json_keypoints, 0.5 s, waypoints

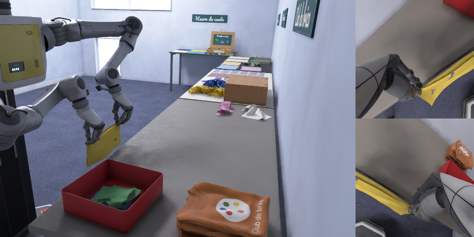R 425 -3 103, -26 0 -97, 97 0 -26, 0, tips 17 41 134, 22 55 135, 3 50 135, -12 50 131. L 424 232 103, -26 0 -97, -97 -1 26, 0, tips 17 -40 134, 26 -51 135, 6 -52 135, -12 -52 131. Base. Camera 1094 -924 586, -29 90 -33, 95 32 3
{"right": {"points": [456.7, -2.5, 219.0, 415.7, -2.8, 105.8, 435.0, -2.8, 100.5], "thumb": [16.9, 40.7, 134.1], "index": [22.5, 55.1, 135.2], "middle": [2.7, 50.5, 134.8], "ring": [-11.5, 49.7, 130.8]}, "left": {"points": [455.3, 231.7, 218.9, 414.7, 231.8, 105.6, 434.0, 231.9, 100.4], "thumb": [16.8, -39.8, 134.4], "index": [26.0, -51.3, 134.8], "middle": [6.4, -51.5, 134.9], "ring": [-11.5, -51.5, 131.4]}, "base": [0.0, 0.0, 0.000]}

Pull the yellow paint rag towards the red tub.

{"right": {"points": [452.2, -2.9, 208.8, 411.1, -3.1, 95.6, 430.4, -3.1, 90.4], "thumb": [20.2, 71.5, 119.5], "index": [20.9, 37.3, 126.9], "middle": [5.4, 42.5, 129.9], "ring": [-11.5, 52.0, 131.4]}, "left": {"points": [449.1, 231.3, 209.1, 410.0, 231.2, 95.2, 429.4, 231.4, 90.3], "thumb": [20.8, -72.7, 119.2], "index": [19.1, -33.6, 126.2], "middle": [5.4, -43.1, 130.4], "ring": [-11.5, -51.7, 131.3]}, "base": [0.0, -0.6, 0.000]}
